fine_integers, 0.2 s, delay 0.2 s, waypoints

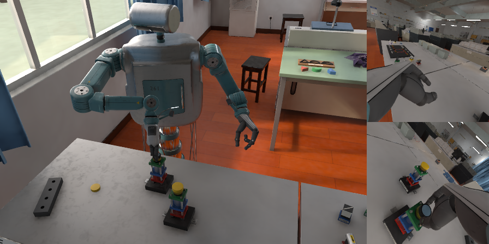R 443 -28 973, 0 1 -100, 100 -4 0, 17, tips 10 24 123, 17 68 126, 7 45 63. L 454 332 1019, 64 -45 -62, -58 -82 0, 11, tips 15 -28 124, 15 -66 125, 6 -44 74. Base. Camera 1403 99 1770, -84 -1 -55, 2 100 -4
44343,-2783,97282,-22567,-21782,-114,1682,994,2434,12345,1660,6758,12562,656,4475,6289,45392,33192,101880,24858,-7876,12111,1149,1540,-2842,12383,1484,-6617,12503,624,-4364,7385,0,0,0

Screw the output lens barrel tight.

44269,-2835,97306,-23695,-20642,-28,203,1886,4121,11955,1761,4929,11979,656,4380,6407,45374,33113,101872,24972,-7902,12074,1190,1521,-2828,12384,1462,-6582,12494,662,-4374,7363,8,13,-1
